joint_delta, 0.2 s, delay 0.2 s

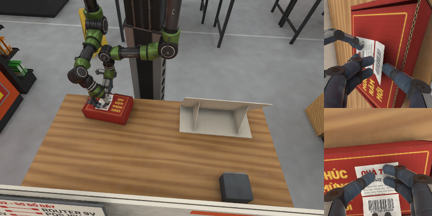R joints -13 -11 95 39 -82 90, 369 -84 94, 1 -1 -100, 15 -99 1, 12, tips 0 -13 143, 12 16 145, -12 16 145. L joints -74 -4 88 -4 -83 83, 279 -96 104, 69 10 -72, -71 -11 -70, 13, tips 0 15 146, 12 -15 146, -12 -15 146. Torso joints 822. Base. Camera 878 457 955, -57 -19 -80, -35 94 2

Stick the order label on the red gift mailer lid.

R501504486501504494510t500493503i500502501m500502501 L484498509502492514499t500500499i500500500m500501500 B500500500
